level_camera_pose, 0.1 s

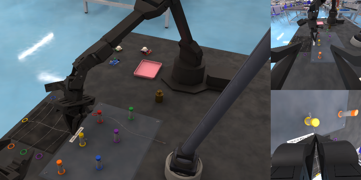R -191 637 616, -17 91 -39, -45 -42 -79, 0. L -261 498 425, 36 34 87, 91 6 -41, 66. Camera 677, 0 61 79, 100 0 0
R452659404483591461455458421000 L435624356536534587591506459066

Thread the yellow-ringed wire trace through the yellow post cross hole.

R454660403483591462455458421000 L435624356536535587591506459066
